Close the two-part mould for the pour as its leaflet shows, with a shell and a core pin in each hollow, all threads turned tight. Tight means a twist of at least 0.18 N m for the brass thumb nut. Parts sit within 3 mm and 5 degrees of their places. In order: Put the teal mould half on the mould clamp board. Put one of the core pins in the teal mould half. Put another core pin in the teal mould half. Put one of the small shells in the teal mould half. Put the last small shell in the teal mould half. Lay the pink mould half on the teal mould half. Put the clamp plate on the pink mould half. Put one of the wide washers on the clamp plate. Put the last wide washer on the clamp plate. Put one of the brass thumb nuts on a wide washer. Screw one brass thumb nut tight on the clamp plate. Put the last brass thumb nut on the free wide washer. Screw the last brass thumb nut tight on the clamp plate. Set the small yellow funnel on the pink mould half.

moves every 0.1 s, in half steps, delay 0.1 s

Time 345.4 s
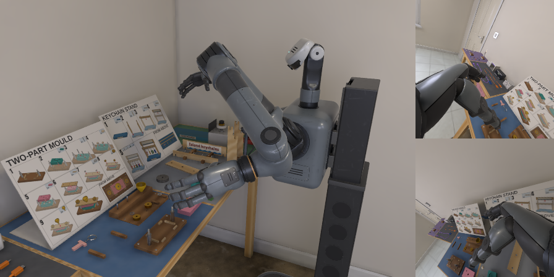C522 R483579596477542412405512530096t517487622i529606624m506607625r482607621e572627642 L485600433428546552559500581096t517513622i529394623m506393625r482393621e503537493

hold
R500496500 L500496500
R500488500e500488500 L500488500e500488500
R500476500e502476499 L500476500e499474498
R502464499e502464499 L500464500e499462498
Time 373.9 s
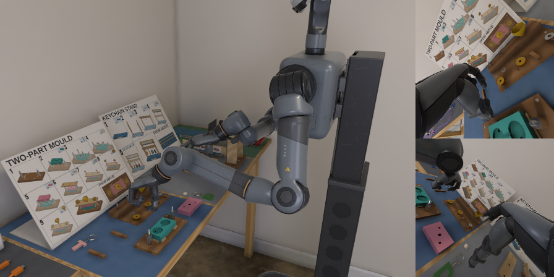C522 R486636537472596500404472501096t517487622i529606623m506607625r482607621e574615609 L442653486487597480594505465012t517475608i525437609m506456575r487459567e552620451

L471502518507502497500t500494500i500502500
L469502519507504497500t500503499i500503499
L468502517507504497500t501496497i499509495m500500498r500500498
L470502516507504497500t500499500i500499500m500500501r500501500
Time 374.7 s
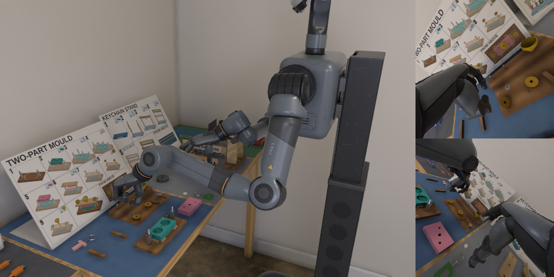C522 R486636537472596501404472501096t517487622i529606623m506607625r482607621e574615609 L429654494492599492592505461004t518469607i525441608m506456575r487460566e537620456

L471502518507504497500
L470502516507502497500t499501501m500500501r500500501
L468502517507502497500
L469502519507504497500
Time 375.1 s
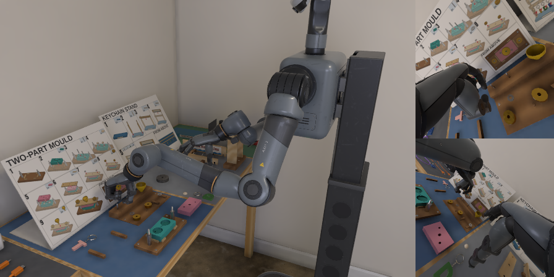C522 R486636537472596501404472501096t517487622i529606623m506607625r482607621e574615609 L422655499494600498591504460004t517468608i525439609m506456575r487460567e530619459

L473504518507504497500
L476510514507502497500
L486516508
L497518503
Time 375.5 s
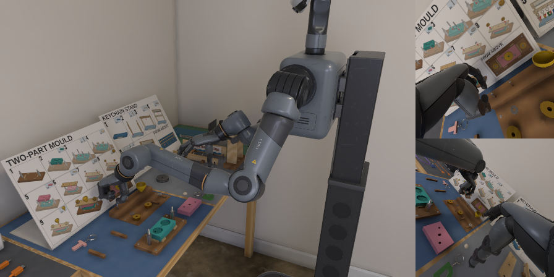C522 R485637537472596500404472501096t517487622i529606623m506607625r482607621e574615609 L417657502496600502591504458004t517468608i525439609m506456575r487460567e524618461

L503512501
hold
hold
L500502500
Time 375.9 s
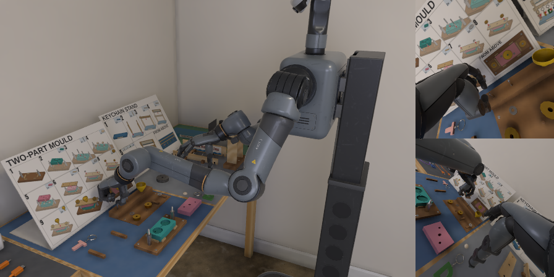C522 R486636537472596500404472501096t517487622i529606623m506607625r482607621e574615609 L417659502496600502591505458004t517468608i525439609m506456575r487460567e525618461

L501508502
L501510504500502500500
L501510504
L501510502
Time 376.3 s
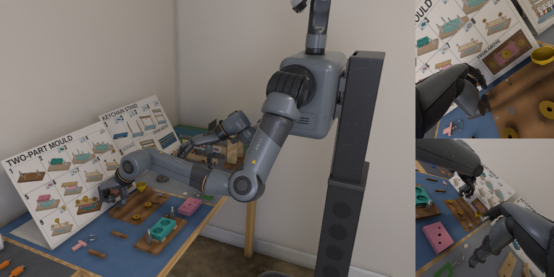C522 R486636537472596500404472501096t517487622i529606623m506607625r482607621e574615609 L418661502496600503590504457004t517468608i525439609m506456575r487460567e525618462

L500512500
L500512500
L503512501
L503508501
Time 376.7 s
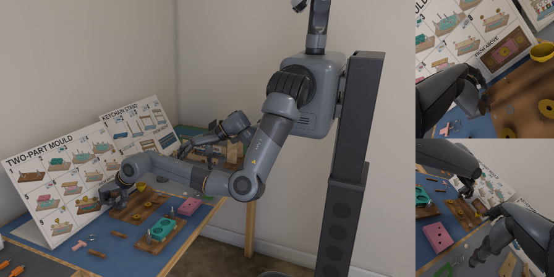C522 R486636537472596500404472501096t517487622i529606623m506607625r482607621e574615609 L418663503496600503590505457004t517468608i525439609m506456575r487460567e525619462

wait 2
Lt500497500i500503500
Lt500494500i499505500
hold
Li499505500
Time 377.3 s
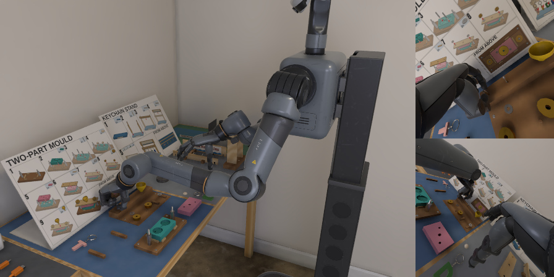C522 R486637537472596500404472501096t517487622i529606623m506607625r482607621e574615609 L418664503496600503590504457000t517464608i525443609m506456575r487460567e526619462

Lt500497500i499505500
Lt500497500i500503500
Lt501499499i500501499r500500499
Lt501497497i500503497m500500497r500500497
